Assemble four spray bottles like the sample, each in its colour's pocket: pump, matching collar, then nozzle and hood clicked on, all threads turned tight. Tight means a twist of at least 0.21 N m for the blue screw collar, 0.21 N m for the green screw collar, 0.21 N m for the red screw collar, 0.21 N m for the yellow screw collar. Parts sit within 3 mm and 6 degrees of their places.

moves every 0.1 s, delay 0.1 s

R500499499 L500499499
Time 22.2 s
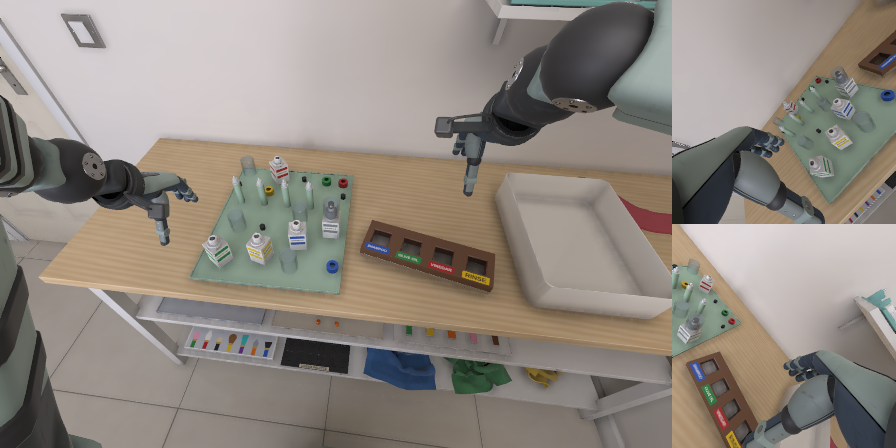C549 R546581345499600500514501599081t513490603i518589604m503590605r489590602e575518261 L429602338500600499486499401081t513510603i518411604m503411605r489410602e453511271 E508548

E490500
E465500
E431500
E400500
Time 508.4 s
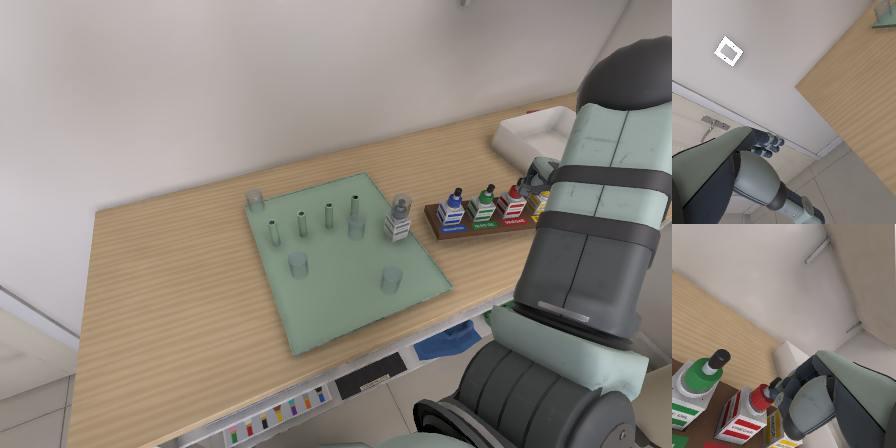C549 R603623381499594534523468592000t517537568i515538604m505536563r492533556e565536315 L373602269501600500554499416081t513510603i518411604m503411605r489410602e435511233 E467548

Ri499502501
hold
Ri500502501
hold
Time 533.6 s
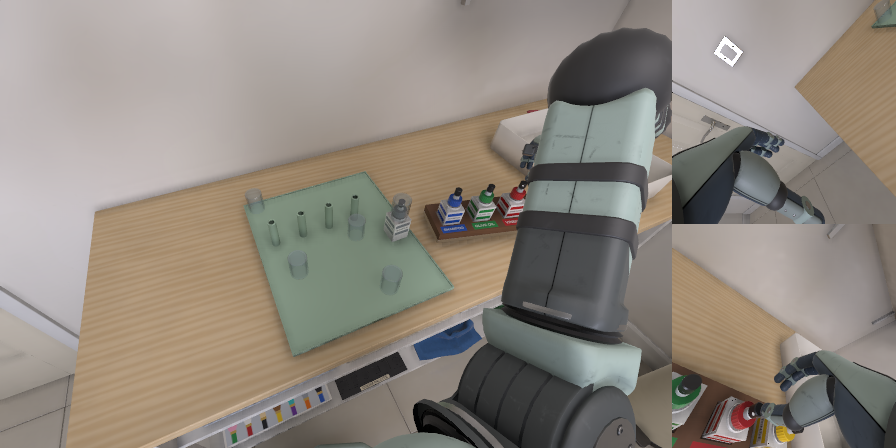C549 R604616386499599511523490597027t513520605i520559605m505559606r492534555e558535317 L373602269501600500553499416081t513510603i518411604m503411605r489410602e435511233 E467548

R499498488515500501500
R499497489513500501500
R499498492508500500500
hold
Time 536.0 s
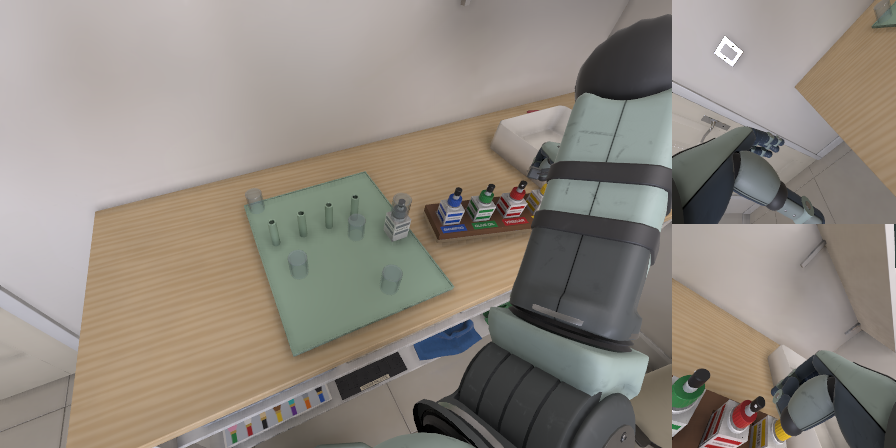C549 R603615382498595531523470593000t519538569i514542605m505537563r491534557e561532313 L373602269501600500554499416081t513510603i518411604m503411605r489410602e435511233 E467548

R500506499t499499499i500499500
R499507499
R499506499t499500500
R499505498t499500500
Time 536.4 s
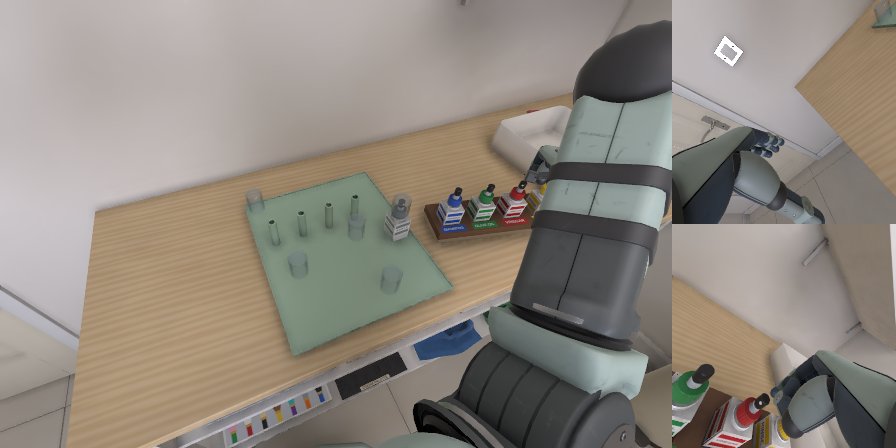C549 R603617382498595531523470593000t519537568i514540605m505537563r491534556e561533314 L373602269501600500554499416081t513510603i518411604m503411605r489410602e435511233 E467548

R500503498
R500502499500499501500
R500502499
hold
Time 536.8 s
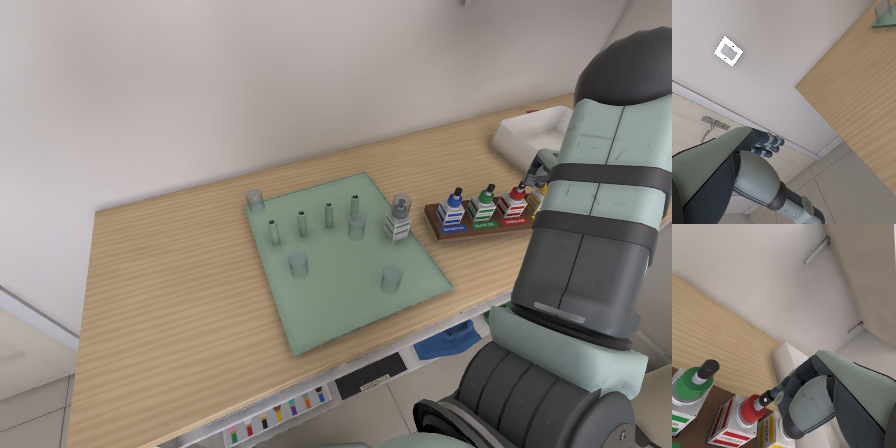C549 R603619382497595531522470593000t518537568i514540605m505537563r491534556e563534315 L373602269501600500553499416081t513510603i518411604m503411605r489410602e435511233 E467548

hold
hold
R500501498
R500503498
R500505498
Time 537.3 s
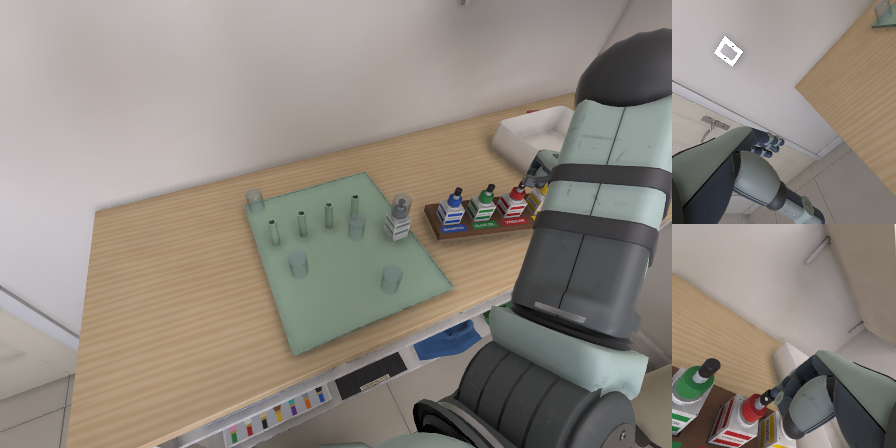C549 R603620382497595531522470593000t518537568i514541605m505537563r491534556e563535315 L373602269501600500554499416081t513510603i518411604m503411605r489410602e435511233 E467548

R500506498
R500506498i500499500
hold
Ri500498499
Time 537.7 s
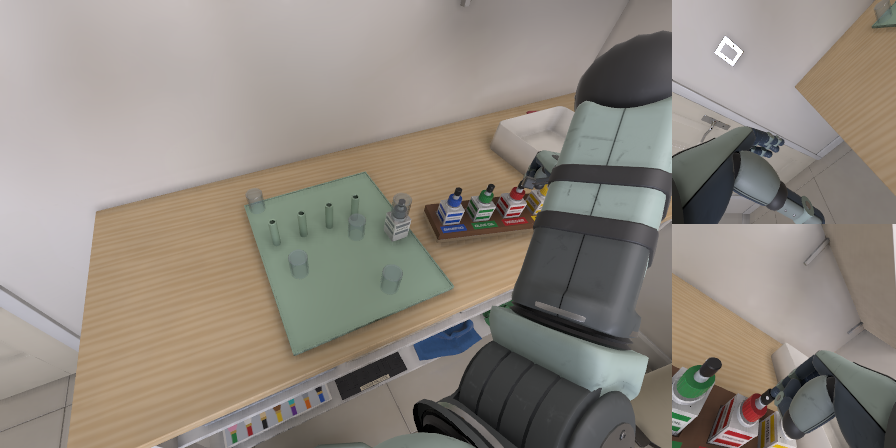C549 R603620382497595532522469593000t518537568i514542605m505537563r491534556e564535316 L373602269501600500554499416081t513510603i518411604m503411605r489410602e435511234 E467548

hold
hold
R500508498
R500510497
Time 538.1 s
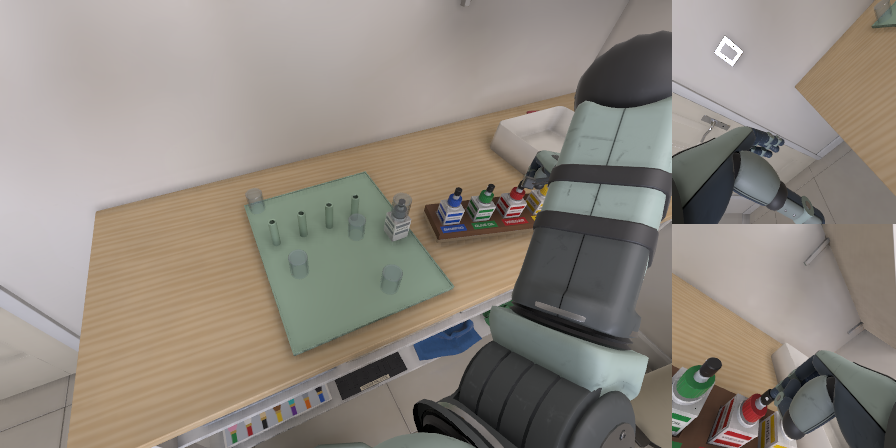C549 R603620382497595532522469593000t518537568i515540604m505537563r491534556e564535315 L373602269501600500553499416081t513510603i518411604m503411605r489410602e435511233 E467548

R501512496
R501513497i500501500
hold
hold
